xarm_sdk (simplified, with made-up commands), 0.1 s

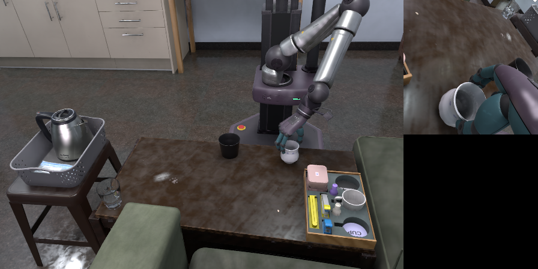R 390 66 71, 0 0 -100, 55 -84 0, 54, tips 15 13 124, 24 83 125, 7 82 125, -10 40 60, -21 39 54. Base. Camera 1445 7 908, -78 -22 -59, -21 97 -9
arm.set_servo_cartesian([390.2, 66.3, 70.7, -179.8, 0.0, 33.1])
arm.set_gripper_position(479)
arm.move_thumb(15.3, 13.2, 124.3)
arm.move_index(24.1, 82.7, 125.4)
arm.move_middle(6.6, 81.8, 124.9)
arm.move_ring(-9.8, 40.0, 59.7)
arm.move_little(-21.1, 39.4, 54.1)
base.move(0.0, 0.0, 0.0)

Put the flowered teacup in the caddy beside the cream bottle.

arm.set_servo_cartesian([401.2, 73.1, 110.3, -179.9, 0.1, 37.1])
arm.set_gripper_position(348)
arm.move_thumb(16.4, 33.4, 121.2)
arm.move_index(23.3, 71.8, 124.5)
arm.move_middle(6.3, 71.0, 122.9)
arm.move_ring(-9.8, 41.0, 56.7)
arm.move_little(-21.1, 40.4, 52.1)
base.move(0.0, -0.2, 0.0)
